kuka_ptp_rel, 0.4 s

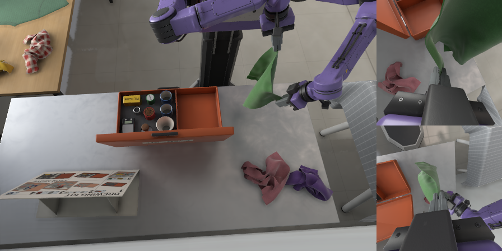R joints 108 14 110 101 -38 -115 -49, 381 78 423, 15 27 -95, -1 96 27, 2. L joints 124 33 46 89 -7 -83 -73, 504 124 244, -25 -37 -90, -81 59 -2, 6. Torso joints 837. Base. Camera 958 -258 1111, -40 2 -92, 7 100 -1

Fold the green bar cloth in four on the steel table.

R: PTP_REL {A1 -2.41, A2 -4.69, A3 -0.74, A4 -0.57, A5 -1.79, A6 1.87, A7 -0.37}
R: GRIP(0.0)
L: PTP_REL {A1 2.13, A2 -1.57, A3 0.36, A4 -3.74, A5 -3.71, A6 -7.32, A7 -6.45}
L: GRIP(3.5)
